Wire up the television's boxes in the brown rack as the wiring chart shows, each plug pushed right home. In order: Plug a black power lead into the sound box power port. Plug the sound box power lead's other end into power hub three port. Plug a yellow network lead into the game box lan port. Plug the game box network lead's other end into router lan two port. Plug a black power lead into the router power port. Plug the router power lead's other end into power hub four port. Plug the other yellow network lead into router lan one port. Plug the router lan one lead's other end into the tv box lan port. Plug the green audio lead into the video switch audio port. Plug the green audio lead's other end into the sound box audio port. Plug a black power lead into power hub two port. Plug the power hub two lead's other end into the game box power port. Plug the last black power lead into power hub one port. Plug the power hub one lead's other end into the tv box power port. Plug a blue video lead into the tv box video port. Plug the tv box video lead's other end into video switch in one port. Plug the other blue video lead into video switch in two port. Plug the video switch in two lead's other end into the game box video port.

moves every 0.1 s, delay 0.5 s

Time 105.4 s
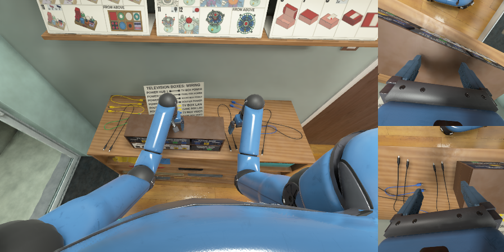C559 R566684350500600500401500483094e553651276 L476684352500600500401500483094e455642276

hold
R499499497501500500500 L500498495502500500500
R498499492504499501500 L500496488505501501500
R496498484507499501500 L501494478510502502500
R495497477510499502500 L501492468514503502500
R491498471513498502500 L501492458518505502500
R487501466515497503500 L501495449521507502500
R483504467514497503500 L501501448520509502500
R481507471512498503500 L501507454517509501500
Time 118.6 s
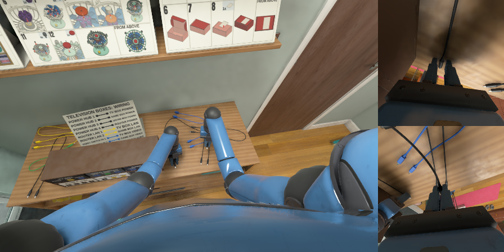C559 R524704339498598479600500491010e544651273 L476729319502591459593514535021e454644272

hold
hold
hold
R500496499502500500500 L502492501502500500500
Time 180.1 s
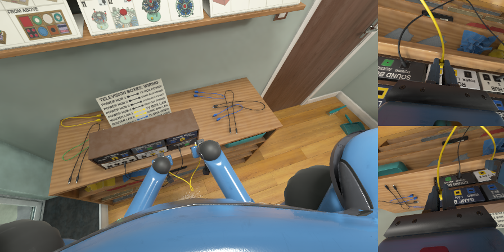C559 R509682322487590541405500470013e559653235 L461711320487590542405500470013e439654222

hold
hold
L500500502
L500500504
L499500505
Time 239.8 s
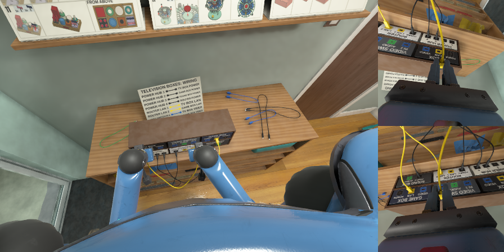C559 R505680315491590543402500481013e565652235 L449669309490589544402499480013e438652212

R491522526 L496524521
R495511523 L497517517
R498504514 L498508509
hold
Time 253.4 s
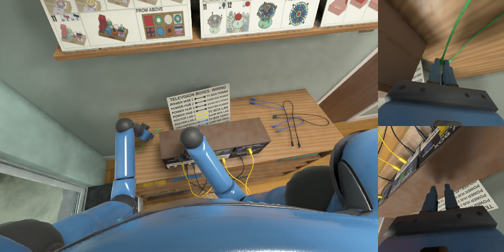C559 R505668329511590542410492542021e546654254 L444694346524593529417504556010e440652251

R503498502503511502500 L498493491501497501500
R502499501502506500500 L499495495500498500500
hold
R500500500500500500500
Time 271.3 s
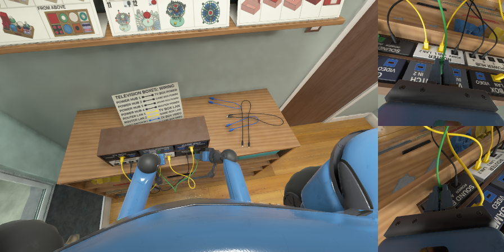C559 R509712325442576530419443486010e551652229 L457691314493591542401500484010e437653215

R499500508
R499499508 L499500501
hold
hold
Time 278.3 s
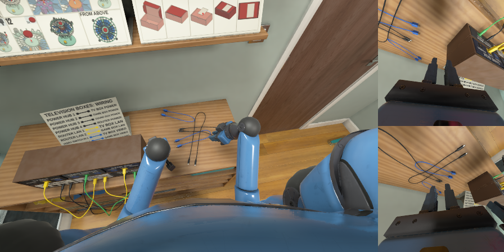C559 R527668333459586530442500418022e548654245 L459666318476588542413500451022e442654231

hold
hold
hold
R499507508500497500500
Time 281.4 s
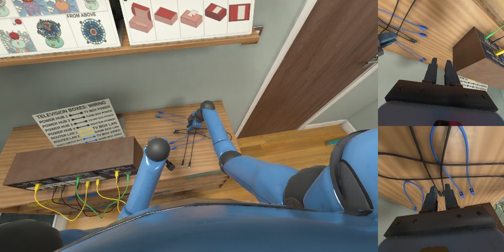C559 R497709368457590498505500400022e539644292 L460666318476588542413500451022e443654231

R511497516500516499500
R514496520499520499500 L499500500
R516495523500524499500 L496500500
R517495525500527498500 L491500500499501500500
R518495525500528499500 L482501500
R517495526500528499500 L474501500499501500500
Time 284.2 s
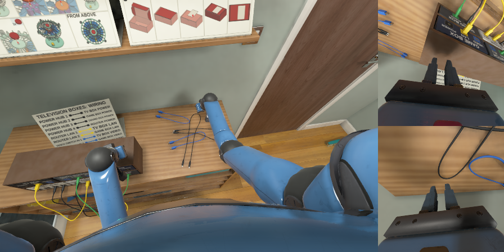C559 R517705402486590540406500466022e540638301 L419666310480588542409500458022e446653217

R501517500500507499500
R500518500
R500515500
R500508500
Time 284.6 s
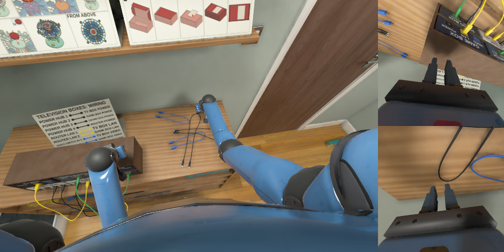C559 R517710401490591541403500477022e538638301 L419666310480588542409500458022e446653217

hold
R500501499
R500500500500500500478
R500500500
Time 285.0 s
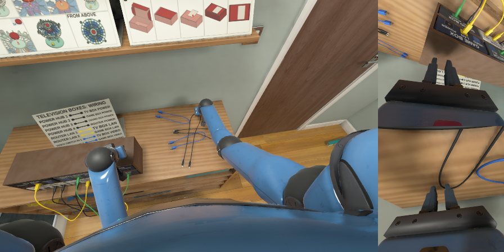C559 R517717402494591541401501483022e537635305 L419666310480588542409500458022e446653217

hold
hold
hold
hold
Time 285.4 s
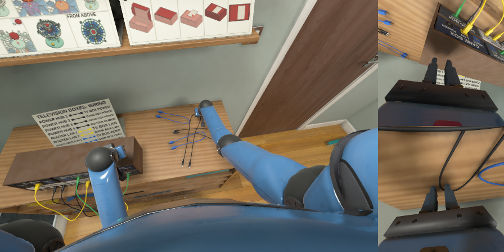C559 R517718402494591541401501483022e537635305 L419666310480588542409500458022e446653217

hold
hold
R501488503500495500500
R501475506501490499500
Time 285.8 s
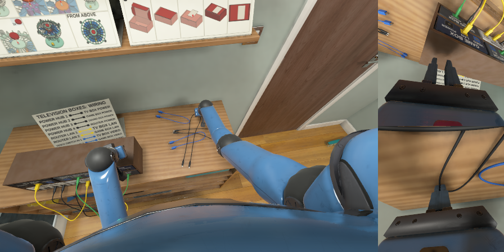C559 R517718402494591541401501483002e537635305 L419666310480588542409500458022e446653217

R502464506501486497500
R502458505502483496500
R503456505504480495500
R504457503505479494500
R504458501505480493500
R504460499506481491500
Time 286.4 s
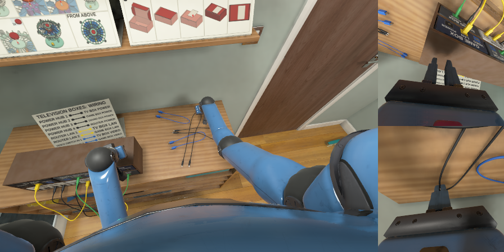C559 R518709403490591541405503470002e539636303 L419666310480588542409500458022e446653217

R506462498507481490500
R507464497508482490500
R507464496508482490500
R507464495509482489500
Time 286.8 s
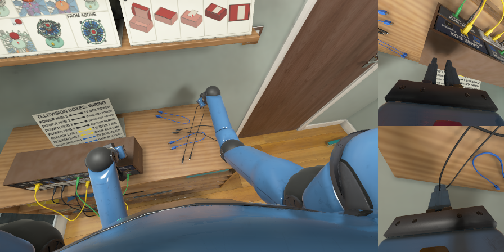C559 R519690405485589543419514444002e541639300 L419666310480588542409500458022e446653217

R508463494510483489500
R509462492510484490500
R509460491511484490500
R509460489513484490500
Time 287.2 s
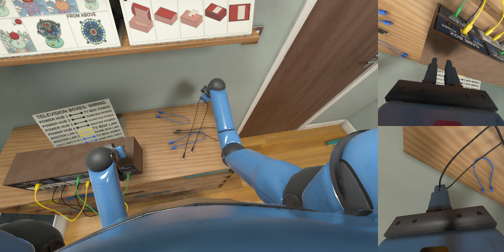C559 R522673403486586549441532426002e542641297 L419666310480588542409500458022e446653217

R509459487513485491500
R509458486513487492500
R507459484513488492500
R505459483513490493500
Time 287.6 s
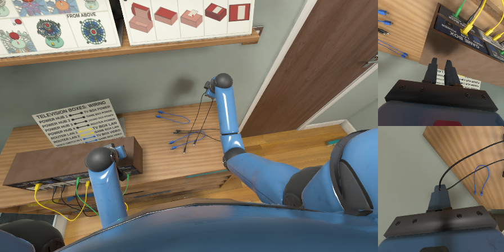C559 R526656400485579559467552421002e544643293 L419666310480588542409500458022e446653217

R503459482512491494500
R501460480510493495500
R499462479509495496500
R498465479508496497500
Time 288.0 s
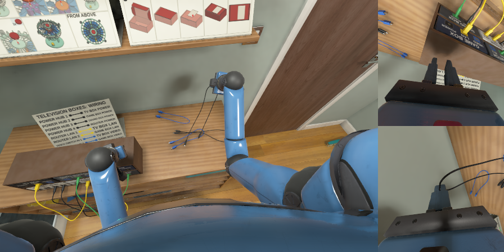C559 R529638393481568571492570429002e546646288 L419666310480588542409500458022e446653217

R498471482506497498500
R498479486504498499500
R499489493
R500497498501499500500
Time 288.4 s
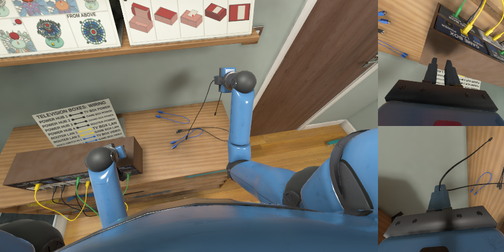C559 R530620385478558579505581442002e546647286 L419666310480588542409500458022e446653217

hold
hold
hold
hold
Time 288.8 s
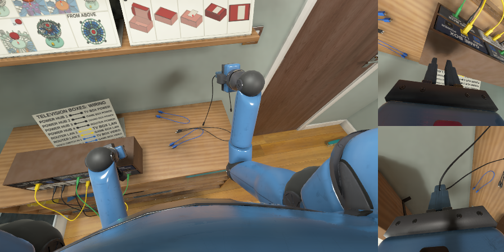C559 R530611379477553582508585447002e546647287 L419666310480588542409500458022e446653218

hold
hold
hold
hold
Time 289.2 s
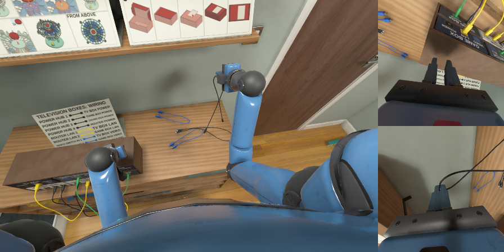C559 R530611378476552582509585448002e546647286 L419666310480588542409500458022e446653217

hold
hold
hold
hold
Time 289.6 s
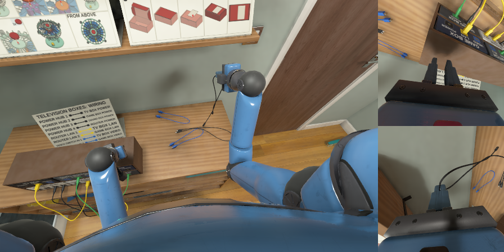C559 R530611378476552582509585448002e547647286 L419666310480588542409500458022e446653217

hold
hold
hold
hold
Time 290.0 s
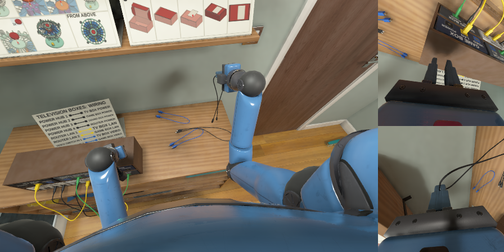C559 R530611379476552582509585448002e547647286 L419666310480588542409500458022e446653217

hold
hold
hold
hold
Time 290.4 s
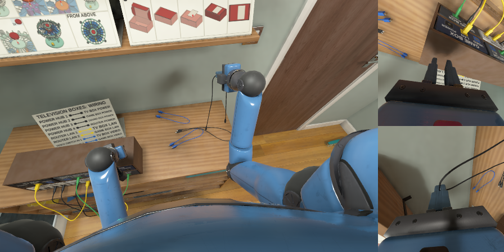C559 R530611378476552582509585448002e547647286 L419666310480588542409500458022e446653217

hold
hold
hold
hold
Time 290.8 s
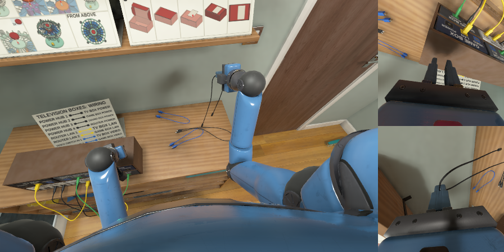C559 R530611379476552582509585448002e547647286 L419666310480588542409500458022e446653217

hold
hold
hold
hold
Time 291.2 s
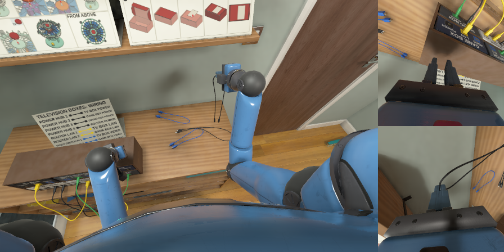C559 R530611379476552582509585448002e547647286 L419666310480588542409500458022e446653217

hold
hold
hold
hold
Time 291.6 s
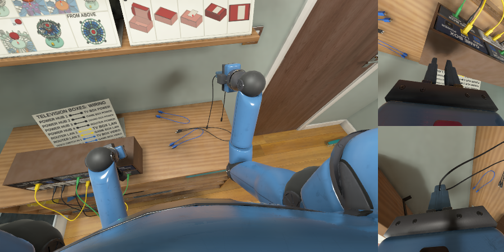C559 R530611378476552582509585448002e547647286 L419666310480588542409500458022e446653217

hold
hold
hold
hold
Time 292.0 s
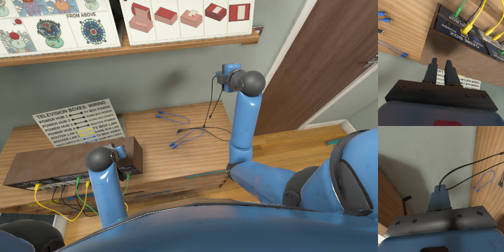C559 R530611379476552582509585448002e547647286 L419666310480588542409500458022e446653217

hold
hold
hold
hold
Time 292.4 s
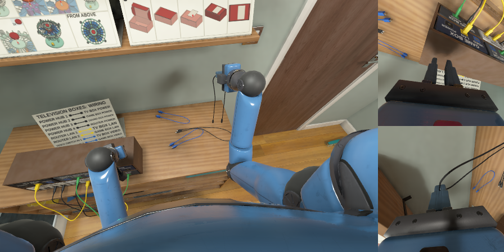C559 R530611379476552582509585448002e547647286 L419666310480588542409500458022e446653217

hold
hold
hold
hold
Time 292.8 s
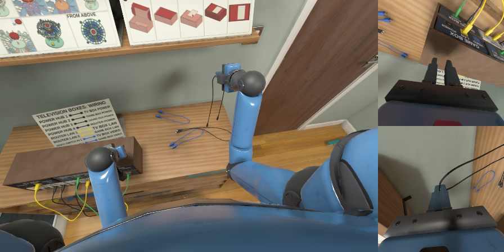C559 R530611378476552582509585448002e547647286 L419666310480588542409500458022e446653217

hold
hold
hold
hold
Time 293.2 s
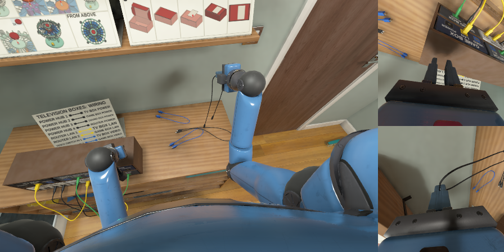C559 R530611379476552582509585448002e547647286 L419666310480588542409500458022e446653217

hold
hold
hold
hold
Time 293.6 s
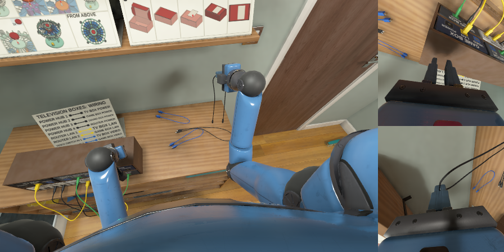C559 R530611378476552582509585448002e547647286 L419666310480588542409500458022e446653217

hold
hold
hold
hold
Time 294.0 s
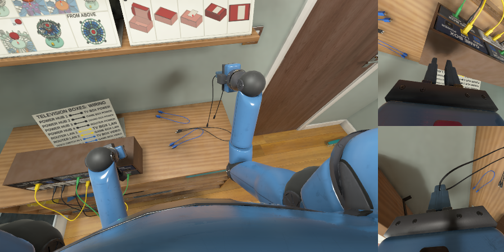C559 R530611378476552582509585448002e547647286 L419666310480588542409500458022e446653217

hold
hold
hold
hold
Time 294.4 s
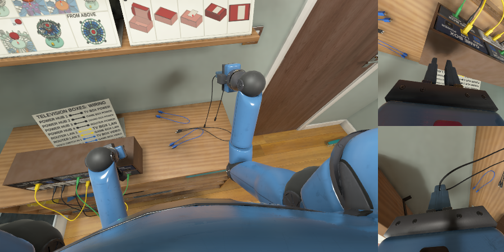C559 R530611378476552582509585448002e547647286 L419666310480588542409500458022e446653217

hold
hold
R488498499
R474496498
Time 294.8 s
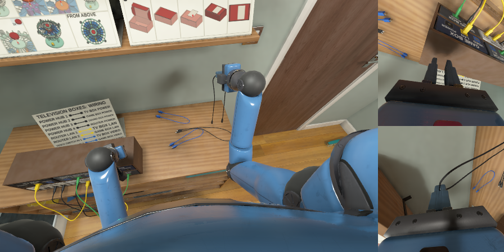C559 R530611378476552582509585448002e547647286 L419666310480588542409500458022e446653217

R462495496501500499500
R453494493
R449493491502500500500
R448494490502500501500
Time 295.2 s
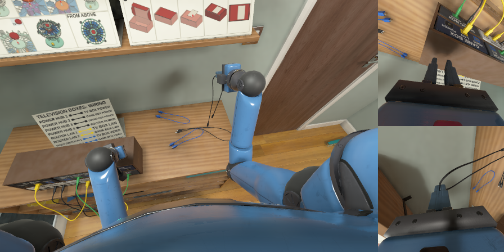C559 R528611378476552582509585448002e545647286 L419666310480588542409500458022e446653217

R448495490502499501500
R447497490502498501500
R447498491502498501500
R446499492502498501500
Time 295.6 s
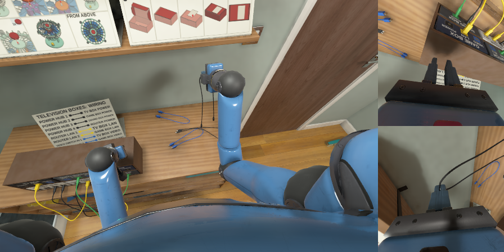C559 R509608376477551583509586449002e536646286 L419666310480588542409500458022e446653217

R446500492503497500500
R446501492503497500500
R447503493502496501500
R448506495501496501500
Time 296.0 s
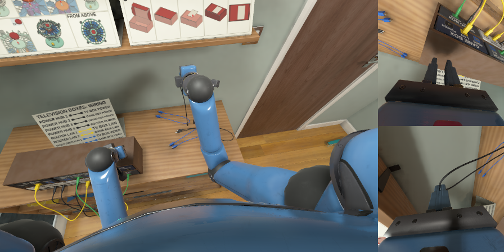C559 R485607372475549584509587452002e525644285 L419666310480588542409500458022e446653217

R451514497499495500500
R456524497497495499500
R470535490493495499500
R485543480489495499500
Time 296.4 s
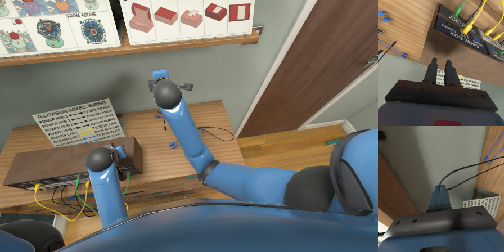C559 R461608369471545584510589456002e516642282 L419666310480588542409500458022e446653217

R497544471487495498500
R504541466486495498500
R507539463486496498500
R509537462486496498500
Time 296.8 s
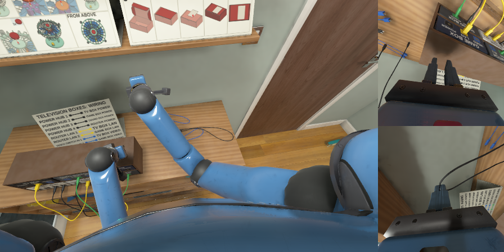C559 R443618366466550580514587452002e511640281 L419666310480588542409500458022e446653217

R509537462486496497500
R510537462487497497500
R511537462487497498500
R511537462487497498500
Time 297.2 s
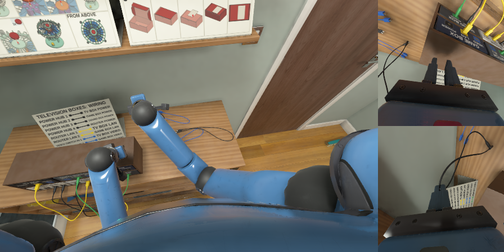C559 R443636352463565566520575437002e516645274 L419666310480588542409500458022e446653217

R511537462487497498500
R512538463488498498500
R512538464488498498500
R512538464488498498500
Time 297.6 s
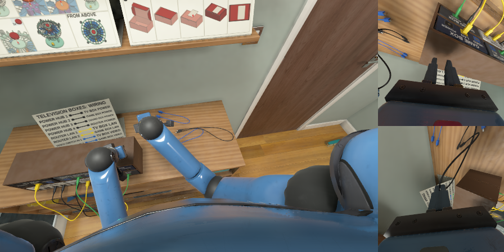C559 R447653335462578550526561425002e525649267 L419666310480588542409500458022e446653217

R512539465488498499500
R513539466489498499500
R514540466489499499500
R513540467489499499500
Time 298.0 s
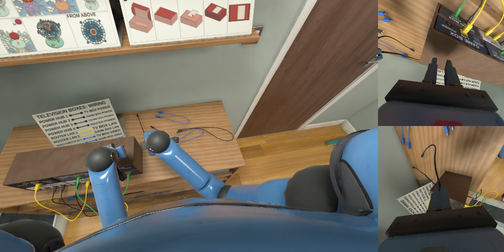C559 R452670319463587533530545416002e534653260 L419666310480588542409500458022e446653217

R514541468489499499500
R515540469490499500500
R515537471491500500500
R514533474492500500500
